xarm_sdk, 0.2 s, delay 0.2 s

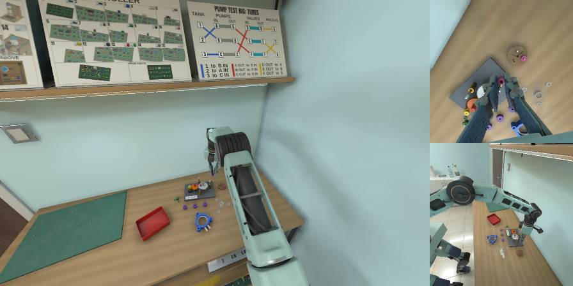R 681 100 904, 0 0 -100, -38 -93 0, 12. Base. Camera 9 130 1535, 85 -5 -52, -6 -100 0
arm.set_servo_cartesian([681.0, 99.7, 904.2, -179.9, -0.3, -22.0])
arm.set_gripper_position(75)
base.move(0.0, 0.0, 0.0)

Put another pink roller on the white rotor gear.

arm.set_servo_cartesian([667.8, 159.8, 897.6, -180.0, -0.1, -20.5])
arm.set_gripper_position(0)
